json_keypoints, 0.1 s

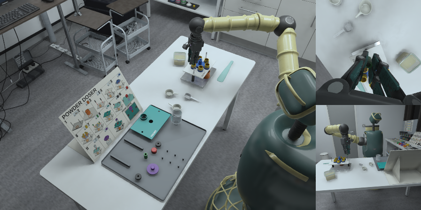R 677 -358 184, 1 0 -100, 78 -63 1, 13. Base. Camera 160 798 1185, 37 -55 -75, -84 -55 -1
{"arm": {"points": [676.2, -358.1, 303.7, 664.6, -347.8, 183.6, 689.9, -368.4, 183.8]}, "base": [0.0, 0.0, 0.000]}

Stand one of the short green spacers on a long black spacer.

{"arm": {"points": [674.2, -358.7, 301.4, 666.2, -351.3, 181.3, 684.1, -365.9, 181.5]}, "base": [-0.2, 0.1, 0.000]}
